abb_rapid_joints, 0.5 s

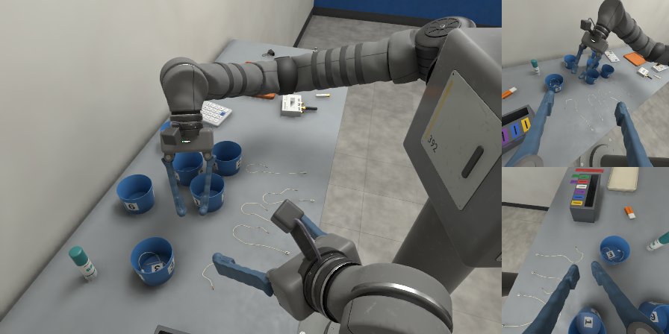R joints 64 25 -54 89 -126 103 -71, 566 -7 132, -3 57 -82, 100 6 0, 26. L joints 32 60 -16 140 -117 78 -15, 432 142 242, 42 -70 -57, -83 -55 6, 124. Camera 448 427 678, 0 -71 -70, -100 1 0
T_ROB_R: MoveAbsJ [64.2,25.3,-53.6,89.3,-125.6,103.2,-70.6], vmax, fine, tool0;
T_ROB_R: g_MoveTo 25.5;
T_ROB_L: MoveAbsJ [32.3,60.1,-16.0,140.3,-117.2,78.4,-14.5], vmax, fine, tool0;
T_ROB_L: g_MoveTo 124.0;

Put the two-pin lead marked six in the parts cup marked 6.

T_ROB_R: MoveAbsJ [63.9,37.0,-56.8,97.8,-114.4,112.9,-96.6], vmax, fine, tool0;
T_ROB_R: g_MoveTo 29.5;
T_ROB_L: MoveAbsJ [32.4,60.1,-16.1,140.4,-117.3,78.5,-14.4], vmax, fine, tool0;
